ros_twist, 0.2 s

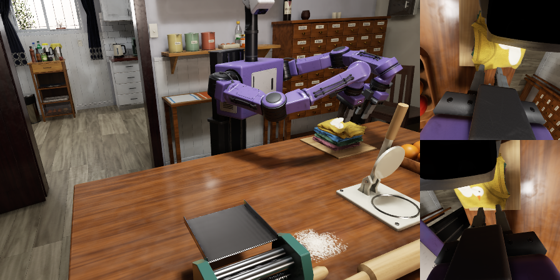R 494 60 158, -26 25 -93, 87 -36 -33, 26. L 532 155 157, -36 1 -93, -87 36 34, 26. Base. Camera 963 -1157 531, -68 64 -35, 70 72 -5

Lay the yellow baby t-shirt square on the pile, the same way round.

right_twist: {linear: {x: -0.002, y: 0.001, z: 0.004}, angular: {x: -0.01, y: -0.04, z: 0.00}}
right_gripper: {position: 0.026}
left_twist: {linear: {x: 0.001, y: 0.000, z: 0.006}, angular: {x: -0.01, y: -0.04, z: 0.00}}
left_gripper: {position: 0.026}
cmd_vel: {linear: {x: 0.000, y: 0.000}, angular: {z: 0.00}}
